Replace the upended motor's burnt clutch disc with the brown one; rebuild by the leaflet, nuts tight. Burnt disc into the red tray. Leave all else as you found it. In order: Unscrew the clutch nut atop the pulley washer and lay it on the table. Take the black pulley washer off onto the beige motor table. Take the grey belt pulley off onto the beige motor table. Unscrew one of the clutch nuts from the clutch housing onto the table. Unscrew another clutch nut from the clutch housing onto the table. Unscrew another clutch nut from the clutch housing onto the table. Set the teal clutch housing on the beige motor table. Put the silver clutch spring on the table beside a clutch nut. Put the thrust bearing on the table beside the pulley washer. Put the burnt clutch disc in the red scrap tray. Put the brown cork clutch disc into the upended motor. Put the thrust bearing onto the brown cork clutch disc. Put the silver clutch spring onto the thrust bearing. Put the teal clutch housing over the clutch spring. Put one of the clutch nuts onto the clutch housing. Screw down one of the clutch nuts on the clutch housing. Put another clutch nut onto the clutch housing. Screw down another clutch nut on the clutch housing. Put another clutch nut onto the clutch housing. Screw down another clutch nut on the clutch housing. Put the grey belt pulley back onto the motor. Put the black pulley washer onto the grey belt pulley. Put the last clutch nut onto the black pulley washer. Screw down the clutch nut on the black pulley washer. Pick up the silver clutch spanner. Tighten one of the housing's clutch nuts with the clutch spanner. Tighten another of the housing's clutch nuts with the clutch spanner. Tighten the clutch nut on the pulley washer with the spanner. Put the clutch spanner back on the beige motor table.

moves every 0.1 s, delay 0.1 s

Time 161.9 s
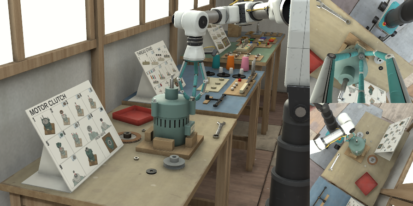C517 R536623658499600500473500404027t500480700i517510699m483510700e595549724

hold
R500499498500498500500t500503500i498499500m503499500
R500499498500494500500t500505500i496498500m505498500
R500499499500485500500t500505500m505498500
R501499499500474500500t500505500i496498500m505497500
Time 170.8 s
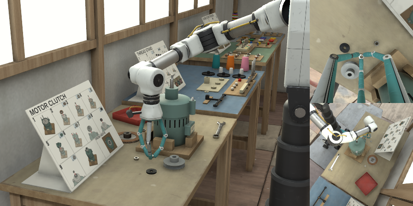C517 R496670621500600500517500599013t500487699i511507699m488506700e552571685

R501512499
R501506499
hold
hold
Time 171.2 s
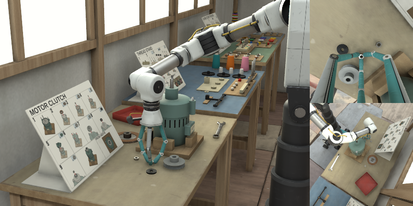C517 R496675621500600500517500599013t500487699i511507699m488506700e553573684

hold
Rt500503499i495497498m505497498
Rt500499500i500500501m500500501
Ri501501500m499500500
Rt500499500i501501500m498501500
Rt500498500i501501499m498501500
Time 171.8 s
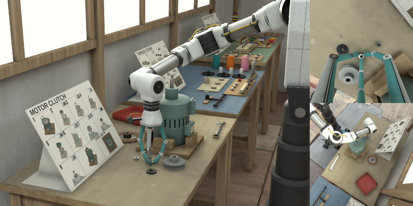C517 R496675621500600500517501599016t500486700i512508700m488507700e553573684

Rt500497500i502501500m497502500
Rt500496500i504502500m495503500
Rt500497500i503501500m495504499
hold
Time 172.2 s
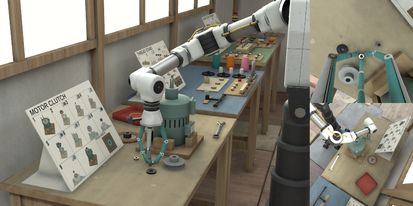C517 R496675621500600500517500599022t500483700i514509699m485508700e553573684

Rm500501500
Rm501499500
hold
Rm501499500
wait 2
R500490499
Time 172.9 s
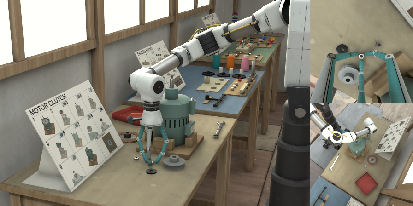C517 R496675621500600500517500599026t500481700i516510699m483510699e553573684

R500479499
R500464499
R501456499500501499500
R501454499500504499500
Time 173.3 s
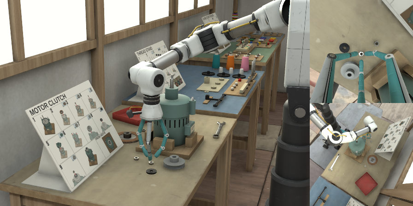C517 R496667621499600499517501599025t500481700i516510699m483510699e553571686

R501460500501508499500
R501467500501514499500e498483506
R501471500500519500500
R501474501500522500500
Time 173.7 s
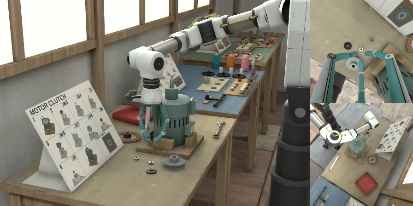C517 R496653621500600500528500596025t500481700i516509699m483510699e552564689

R502475502500522500500
R502475504500523500500
R502475505500523500500
R502474507500523499500
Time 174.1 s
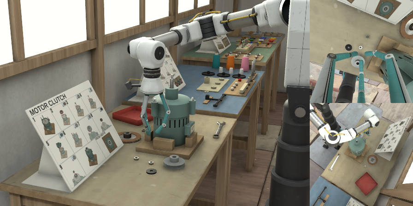C517 R497644623500600500554501584025t500481700i516510699m483510699e552560691

R503473508500523499500
R503472510500523500500
R504473511501523500500
R504473512501523500500
